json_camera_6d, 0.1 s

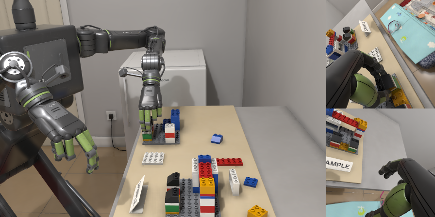R -191 113 667, 5 93 37, 87 14 -47, 84, tips 14 -3 124, 23 96 126, 6 96 126, -10 40 66, -22 39 59. L -54 60 1064, 5 93 36, 8 -36 93, 26, tips 16 -25 124, 23 -66 126, 6 -66 125, -10 -43 56, -22 -41 51. Base. Camera 1312, -5 -93 -36
{"right": {"position": [-0.191, 0.113, 0.667], "rotation": [0.491, -0.345, 0.800, 0.869, 0.137, -0.475], "gripper": 0.084, "thumb": [0.014, -0.003, 0.124], "index": [0.023, 0.096, 0.126], "middle": [0.006, 0.096, 0.126], "ring": [-0.010, 0.040, 0.066], "little": [-0.022, 0.039, 0.059]}, "left": {"position": [-0.054, 0.060, 1.064], "rotation": [-0.995, 0.021, 0.097, 0.083, -0.362, 0.928], "gripper": 0.026, "thumb": [0.016, -0.025, 0.124], "index": [0.023, -0.066, 0.126], "middle": [0.006, -0.066, 0.125], "ring": [-0.010, -0.043, 0.056], "little": [-0.022, -0.041, 0.051]}, "base": [0.000, 0.000, 0.000]}

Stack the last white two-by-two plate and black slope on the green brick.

{"right": {"position": [-0.191, 0.113, 0.666], "rotation": [0.491, -0.345, 0.800, 0.869, 0.137, -0.475], "gripper": 0.084, "thumb": [0.015, -0.003, 0.124], "index": [0.023, 0.096, 0.126], "middle": [0.006, 0.096, 0.126], "ring": [-0.010, 0.040, 0.065], "little": [-0.021, 0.039, 0.059]}, "left": {"position": [-0.053, 0.065, 1.066], "rotation": [-0.995, 0.020, 0.097, 0.083, -0.363, 0.928], "gripper": 0.011, "thumb": [0.020, -0.056, 0.113], "index": [0.021, -0.050, 0.121], "middle": [0.005, -0.052, 0.119], "ring": [-0.010, -0.044, 0.055], "little": [-0.021, -0.041, 0.051]}, "base": [0.000, 0.000, 0.000]}
